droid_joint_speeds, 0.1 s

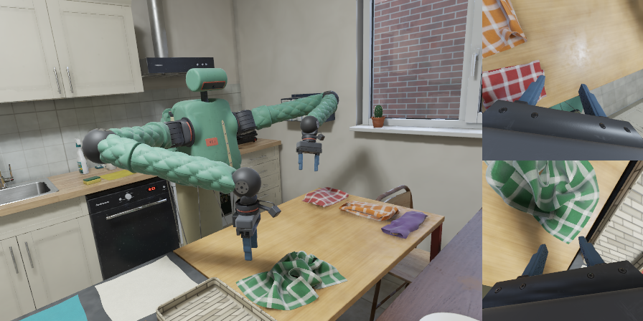R joints 101 52 -112 90 -83 76 0, 855 -391 243, 0 0 -100, 59 -81 0, 61. L joints 110 62 -112 133 89 -58 45, 604 186 324, 20 -34 -92, -46 -86 22, 66. Torso joints 694. Base. Camera 1498 -898 707, -77 60 -23, 63 78 -8

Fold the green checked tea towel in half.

[-0.08, 0.05, -0.02, 0.03, -0.06, -0.08, 0.02, 0.45, -0.08, -0.07, 0.09, 0.05, -0.54, 0.34, 0.01, 0.40, 0.000, 0.000, 0.000, 0.00]
